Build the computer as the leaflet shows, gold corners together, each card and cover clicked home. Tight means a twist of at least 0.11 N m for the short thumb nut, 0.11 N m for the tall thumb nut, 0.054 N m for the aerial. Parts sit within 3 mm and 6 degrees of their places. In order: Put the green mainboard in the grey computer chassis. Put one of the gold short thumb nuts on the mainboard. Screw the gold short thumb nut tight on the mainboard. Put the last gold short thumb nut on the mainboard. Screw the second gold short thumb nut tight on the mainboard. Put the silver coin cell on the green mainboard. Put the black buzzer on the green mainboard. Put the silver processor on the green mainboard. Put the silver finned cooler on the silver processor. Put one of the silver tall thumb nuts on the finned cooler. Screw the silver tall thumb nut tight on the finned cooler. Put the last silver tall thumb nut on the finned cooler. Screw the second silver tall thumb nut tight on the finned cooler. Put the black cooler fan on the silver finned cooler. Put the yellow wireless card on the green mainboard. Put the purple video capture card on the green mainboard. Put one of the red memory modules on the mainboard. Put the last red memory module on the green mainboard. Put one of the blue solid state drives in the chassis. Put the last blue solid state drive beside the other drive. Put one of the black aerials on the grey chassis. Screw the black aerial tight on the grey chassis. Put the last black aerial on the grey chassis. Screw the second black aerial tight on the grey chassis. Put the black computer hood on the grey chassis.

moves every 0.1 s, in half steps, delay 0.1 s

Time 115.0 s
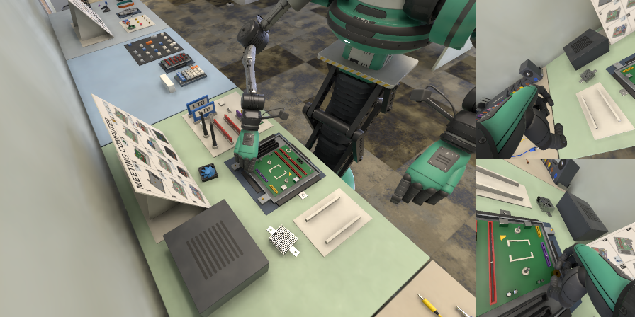C552 R503667380500600498479498402005t517532607i518561608m507543574r490540566l479540559e508609489 L585618322500600500573500568024t517480607i516426608m506456574r490460566l479461559e679598365

Rt502518489i504481488
Rm500500497r500500497
Rt503519489i503480488m500500497r500500497l501501498
Rm500500497l501501498
Rm500500497r500500497l501501498
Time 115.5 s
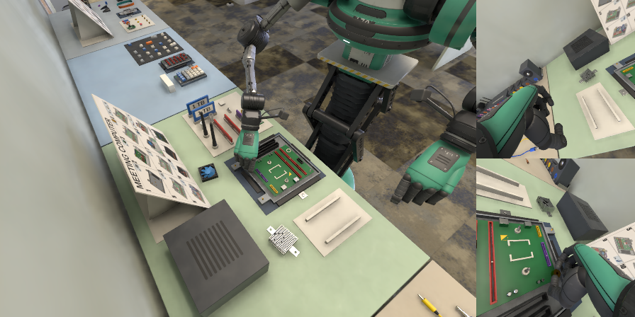C552 R503667380500600498479498402004t517533607i519560608m507543569r490540561l479540556e508609489 L585618322500600500573500568024t517480607i516426608m506456574r490460566l479461559e679598365

Rt503520488m500500497l500500498
Rm500500497r500501497l500500498
hold
R500502500500502500500m500501498r500501498l500501498
R500500500500512500500
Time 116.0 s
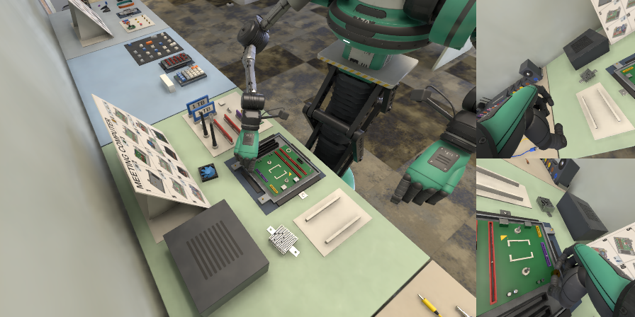C552 R503667380500600498479498402004t517533607i518560608m507543565r490541558l479541553e508609489 L585618322500600500573500568024t517480607i516426608m506456574r490460566l479461559e679598365

R500500500500526500500
R500500500500532500500m500501498r500501499
R500500500500534500500
R500500500500534500500
R500500500500534500500r499501499
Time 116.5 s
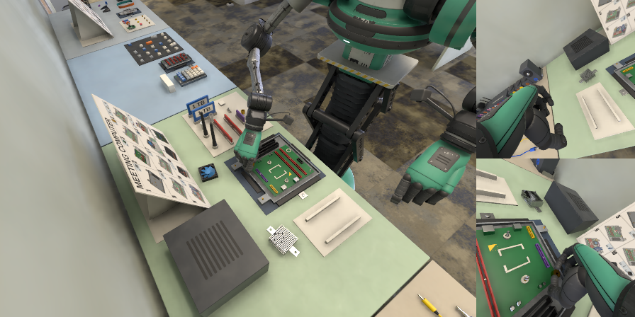C552 R503667380500600499457499410005t517533607i518560608m507545562r490542556l478542551e512612488 L585618322500600500573500568024t517480607i516426608m506456574r490460566l479461559e679598365

R500500500500532500500
R500500500500532500500
R500500500498532501500
R500500500500534500500e516510486
R500500500499534498500
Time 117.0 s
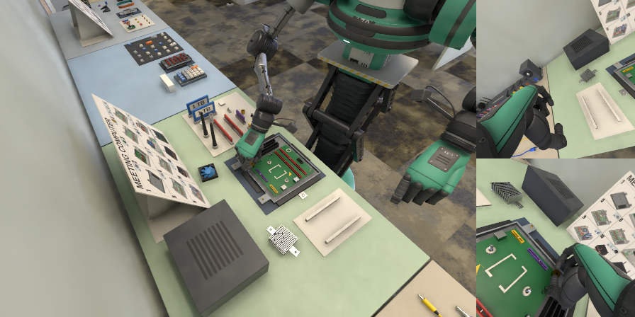C552 R503667380500600498432498426005t517533607i518560608m507545562r490542556l478542551e517617485 L585618322500600500573500568024t517480607i516426608m506456574r490460566l479461559e679598365

R500500500500530500500
R500500500500518500500
hold
R500500500500502500500
hold
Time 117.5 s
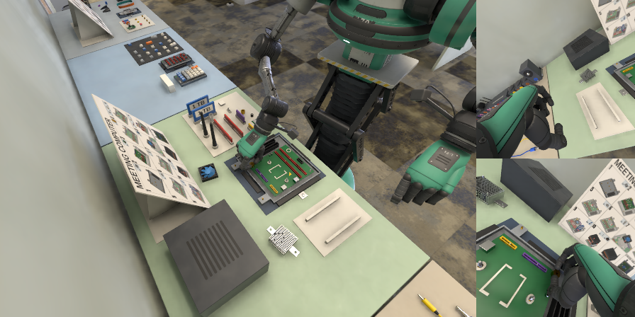C552 R503667380500600498420499440005t517533607i518560608m507545562r490542556l478542551e520618482 L585618322500600500573500568024t517480607i516426608m506456574r490460566l479461559e679598365

hold
R500500500500512500500
R500500500500526500500
R500500500500532500500
R500500500500532500500
R500500500500532500500
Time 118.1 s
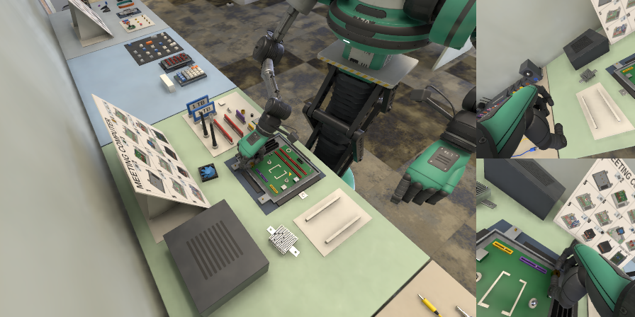C552 R503667380500600498412499452005t517533607i518560608m507545562r490542556l478542551e523620479 L585618322500600500573500568024t517480607i516426608m506456574r490460566l479461559e679598365

R500500500500530500500
R500500500500518500500
hold
hold
R500500500500512500500
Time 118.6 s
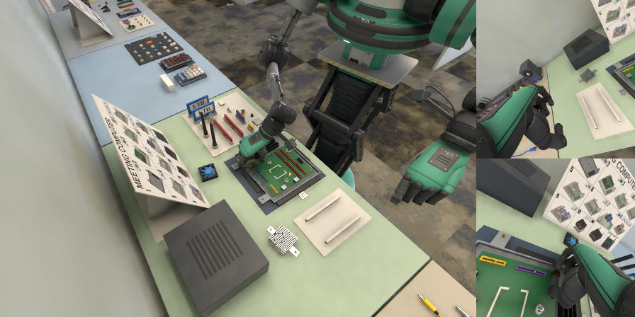C552 R503667380500600498405499470005t517533607i518560608m507545562r490542556l478542551e527621475 L585618322500600500573500568024t517480607i516426608m506456574r490460566l479461559e679598365

R500500500499524498500
R500500500499530498500
R500500500500530500500
R500500500500528500500e512496473
R500500500500526500500
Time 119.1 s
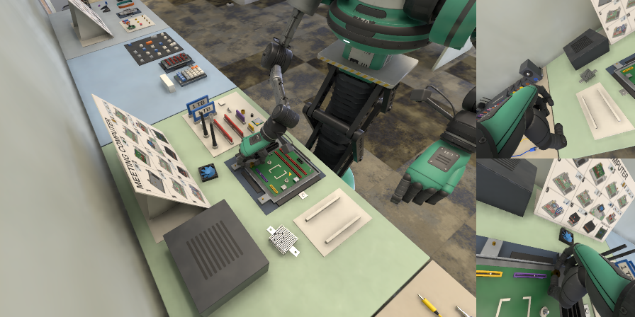C552 R503667380500600498401500489005t517533607i518560608m507545562r490542556l478542551e530621470 L585618322500600500573500568024t517480607i516426608m506456574r490460566l479461559e679598365

R502500499500518500500
hold
hold
Rt503516491i503485491
Rt501506497i501494497
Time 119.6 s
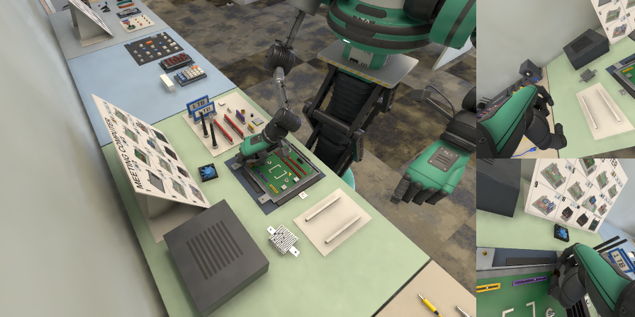C552 R503667380500600498400500502005t517533607i518560608m507545562r490542556l478542551e532621467 L585618322500600500573500568024t517480607i516426608m506456574r490460566l479461559e679597365

Rt500499500i501500500
Rt500498500i500501500
Rt500497500i500502500
R500500500t500497500i500502499
Rt499495500i499507499m500499502r500499501l500499501
Rt500496500m500499506r501497503l500498504
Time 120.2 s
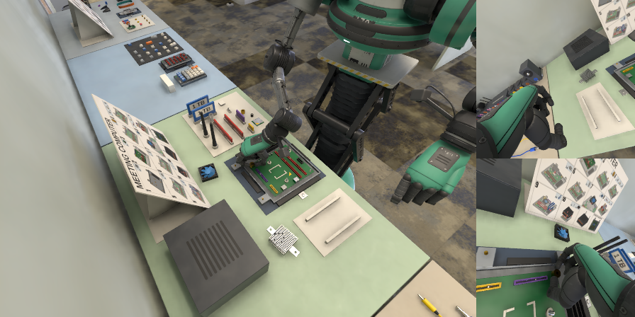C552 R503667380500600498400500502009t517530607i518562608m507545562r490542556l478542551e532621467 L585618322500600500573500568024t517480607i516426608m506456574r490460566l479461559e679597365

Rm500500507r500498506l500499503
Ri500501500m500500506l501498503
Rm500500505r500500503l501499504
Rm500499505r500500502l501499504
Rr500500502l500501503
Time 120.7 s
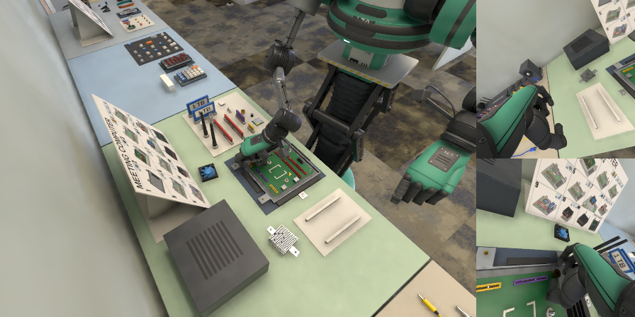C552 R503667380500600498400500502015t517526607i517568608m507544571r490540562l478539556e532621467 L585618322500600500573500568024t517480607i516426608m506456574r490460566l479461559e679597365

Rr500500502l500500502
Rt500501499r500500502
R500498500500498500500r500500502
R500498500500484500500
R500498500500470500500
R500500500500462500500
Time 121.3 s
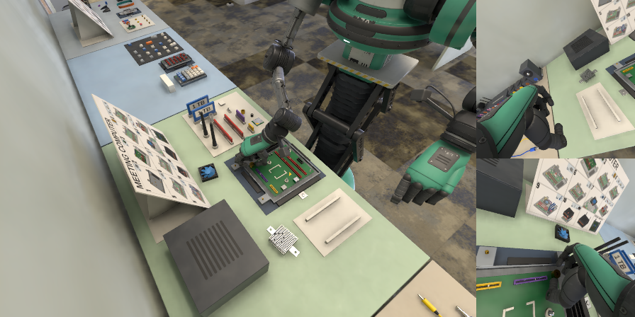C552 R503667380500600498400500497014t517526606i517568608m507543574r490540566l478539559e531621468 L585618322500600500573500568024t517480607i516426608m506456574r490460566l479461559e679597365

R501500502500462500500
R501498502500462500500
R500498500501462502500
R500498500500462500500e472490530
R498498501500462500500
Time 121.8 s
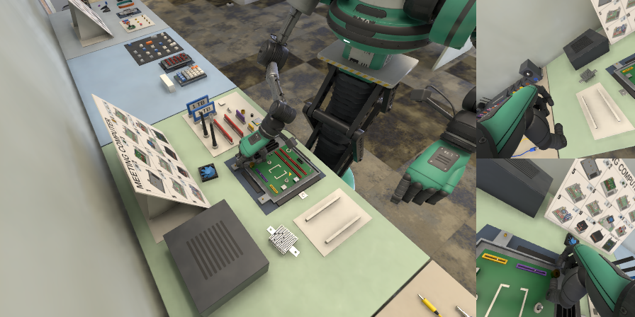C552 R503667380500600499407499464014t517526606i517568608m507543574r490540566l478539560e526621476 L585618322500600500573500568024t517480607i516426608m506456574r490460566l479461559e679597365

R498498501500462500500
R500500500500462500500
R500500500498462501500
R500498500498462501500
R500498500500462500500
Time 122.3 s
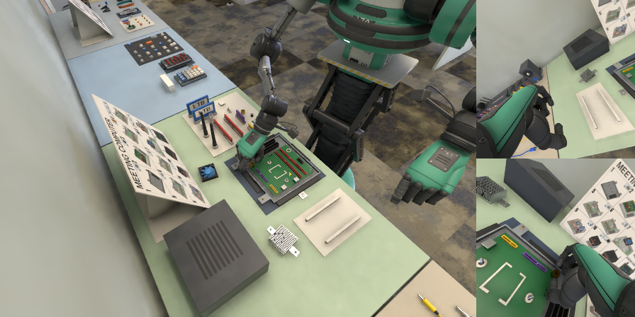C552 R503667380500600499425499434014t517526606i517568608m507543574r490540566l478539560e519618483 L585618322500600500573500568024t517480607i516426608m506456574r490460566l479461559e679597365

R498498501500462500500
R500498500500462500500
R500500500500462500500
R500500500500464500500
R498498501500464500500
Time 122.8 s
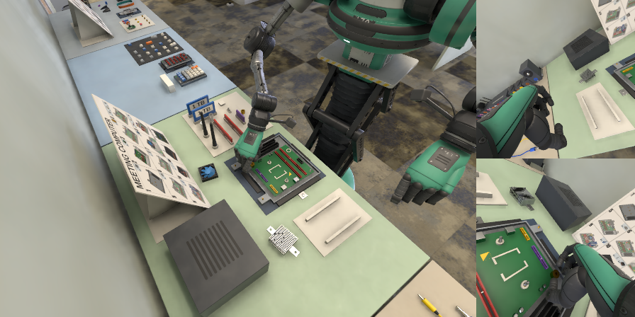C552 R503667380499600499452499413014t517526606i517568608m507543574r490540566l478539560e514614487 L585618322500600500573500568024t517480607i516426608m506456574r490460566l479461559e679597365

R498498501500462500500
R501500502500464500500
R500500500500478500500
R500500500
R500498500499498498500
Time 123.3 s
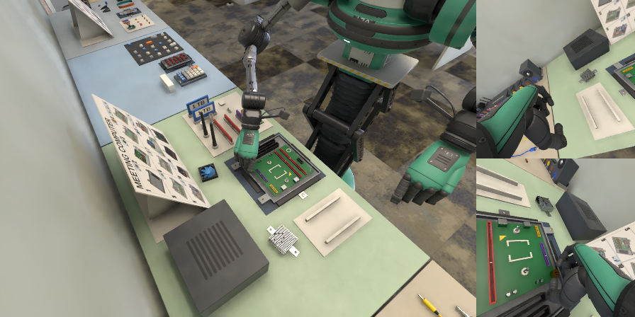C552 R503666380499600499479499402014t517526606i517568608m507543574r490540566l478539560e509609489 L585618322500600500573500568024t517480607i516426608m506456574r490460566l479461559e679597365

hold
hold
hold
R500504500
R503506501
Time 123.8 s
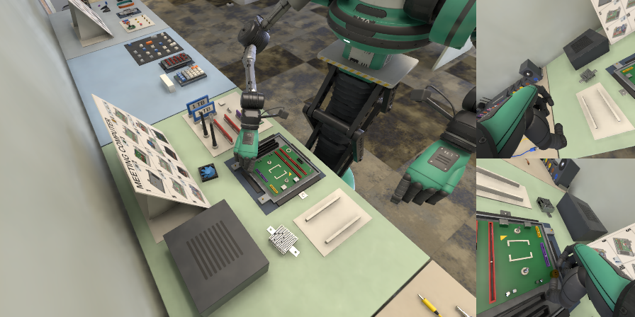C552 R503666380500600498480498402014t517526606i517568608m507543574r490540566l478539560e509609489 L585618322500600500573500568024t517480607i516426608m506456574r490460566l479461559e679597365

R503504501
hold
Rt500502500i500497500
Rt500504500i500495500
Ri500495500
Rt500503500i500495500
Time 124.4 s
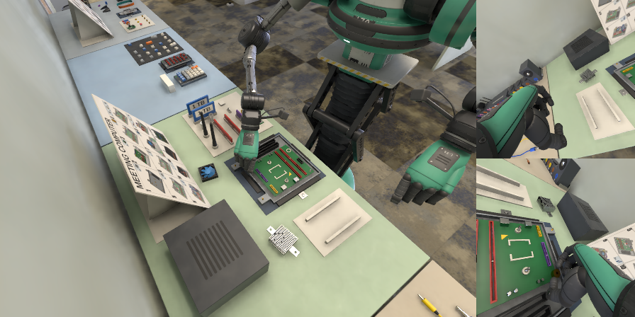C552 R503667380500600498480498402010t517529606i518565608m507543574r490540566l478539560e509610489 L585618322500600500573500568024t517480607i516426608m506456574r490460566l479461559e679597365

Ri501495500
Rt501502500i501495500
Rt500502500i500499500
Rt500501500i500499499
Rt500506497i501492496m500500499r500500499l501500499
Rt502514493i503485491m500500497r500500497l501500497
Rt502519489i504480487
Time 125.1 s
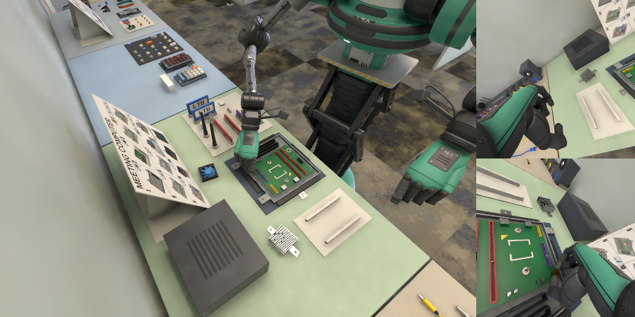C552 R503667380500600498480498402004t517532606i518560608m507544574r490540565l479539559e509609489 L585618322500600500573500568024t517480607i516426608m506456574r490460566l479461559e679597365

Rm500500497r500500497l501500497
Rt502520489i504479487m500500497r500500497l501501497
Rm500500497
Ri504479486m500500497r500500497l500500498
Rm500500497r500501497l500500498
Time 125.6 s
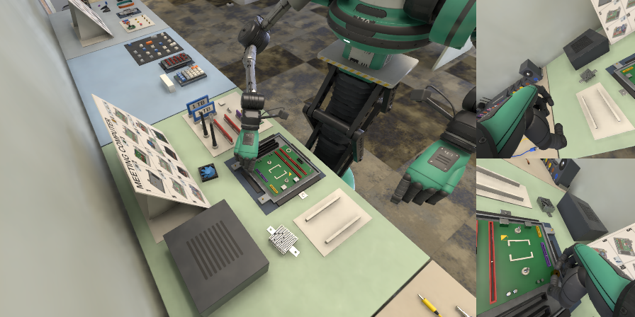C552 R503667380500600498480498402004t518533607i518560609m507544568r490540560l479540554e509609489 L585618322500600500573500568024t517480607i516426608m506456574r490460566l479461559e679597365

hold
R501502502500502500500m500500497r500501498l500501498
R500502500500514500500
R500502500499526498500e509510500
R500502500499532498500t502520488m500501498r500501499l500501499
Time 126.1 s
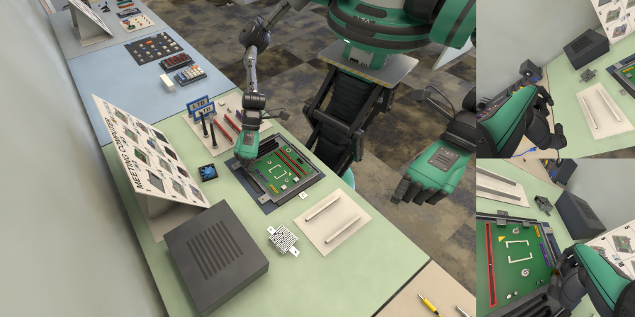C552 R503667380500600498474498403004t518533607i518560609m507544564r490541557l479540552e510610489 L585618322500600500573500568024t517480607i516426608m506456574r490460566l479461559e679597365

R500502500500534500500
R500500500500534500500
R500500500500534500500r499502499l500501500
R500500500500534500500
R500500500500534500500
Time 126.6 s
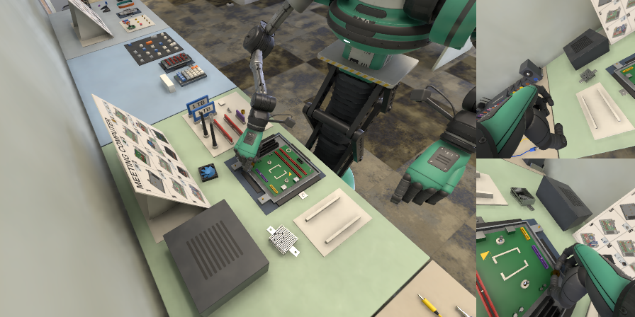C552 R503667380500600498447498416004t518533607i518560609m507545563r490543556l478542551e514614487 L585618322500600500573500568024t517480607i516426608m506456574r490460566l479461559e679598365

R500500500500532500500
R500500500500532500500
R500500500500532500500
R500500500500530500500
R500500500500520500500
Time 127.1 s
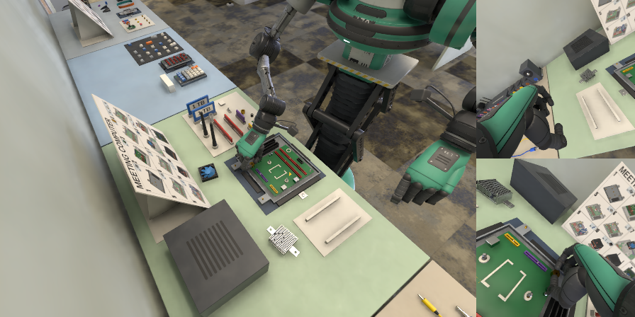C552 R503667380500600498424499435004t518533607i518560609m507545563r490543556l478542551e519618484 L585618322500600500573500568024t517480607i516426608m506456574r490460566l479461559e679597365

hold
hold
R500500500502512499500e502500490
R500500500502526499500
R500500500500532500500
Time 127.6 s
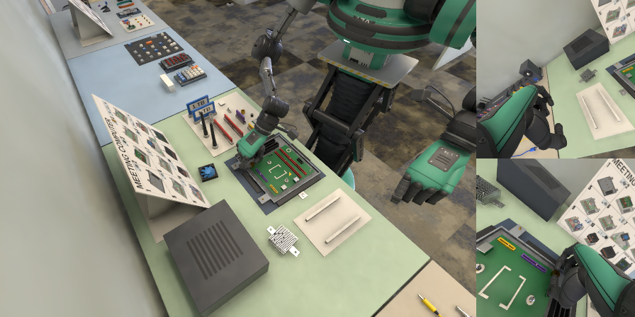C552 R503667380500600499417499444004t518533607i518559609m507545563r490543556l478542551e521619481 L585618322500600500573500568024t517480607i516426608m506456574r490460566l479461559e679597365

R500500500500532500500
R500500500500532500500
R500500500500530500500
R502500499500520500500
hold
